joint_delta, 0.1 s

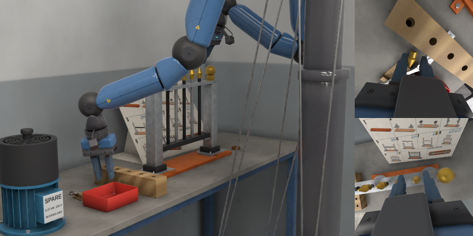R joints -31 -13 140 -16 -100 25, 387 -99 372, 50 -1 -87, 0 -100 0, 38. L joints 33 11 58 9 -76 -99, 402 386 50, -2 -19 -98, -89 -44 10, 28. Torso joints 822. Base. Camera -681 1491 483, 58 -79 -17, -81 -59 -1

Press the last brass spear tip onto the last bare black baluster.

R499501499499500501500 L497520433503547495500 B500500500
